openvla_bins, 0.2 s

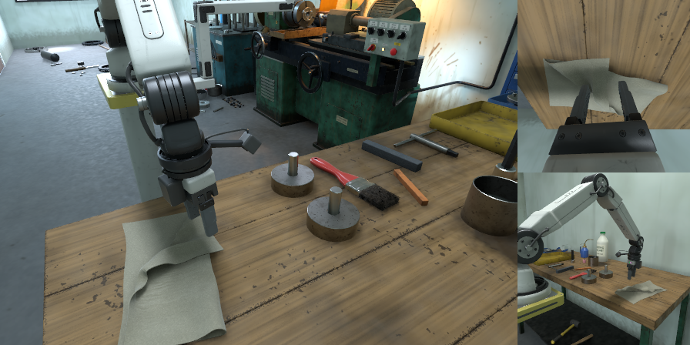R -86 70 485, 9 84 54, 62 37 -69, 43. Camera 379, -1 -86 -52

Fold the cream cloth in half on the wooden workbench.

136 131 139 124 140 150 161
